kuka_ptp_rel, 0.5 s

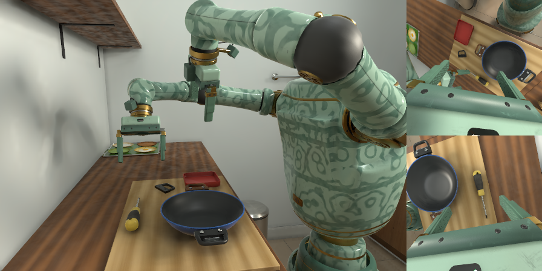R joints 113 15 -96 58 -89 89 -72, 645 -36 174, 2 42 -91, 100 -7 -1, 110. L joints 130 30 -86 94 -84 97 -133, 481 38 329, -1 -44 -90, -15 89 -43, 110. Torso joints 222. Base. Camera 608 736 384, -18 -96 -19, -98 19 -1

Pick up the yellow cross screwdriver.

R: PTP_REL {A1 -0.01, A2 0.07, A3 0.01, A4 0.06, A5 0.01, A6 -0.01, A7 0.00}
L: PTP_REL {A1 0.01, A2 -0.07, A3 0.00, A4 -0.03, A5 -0.01, A6 0.00, A7 0.04}
SET_base({forward 12.8, left 15.9, turn_left 2.14})
